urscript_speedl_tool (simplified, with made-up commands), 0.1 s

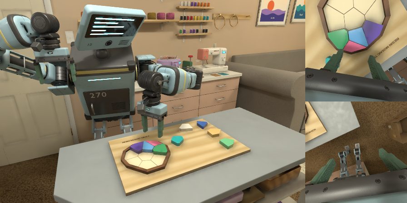R -386 159 703, 0 100 0, -98 0 -21, 110. L -11 363 624, 0 100 0, -80 0 60, 64. Camera 1302, -1 35 94, 100 3 0

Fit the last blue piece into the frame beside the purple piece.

right: speedl(in_tool([0.000, 0.001, 0.000, 0.00, 0.00, 0.00]), a=5)
right: rq_move(0)
left: speedl(in_tool([-0.229, -0.126, -0.018, 0.01, 0.03, -0.96]), a=5)
left: rq_move(101)
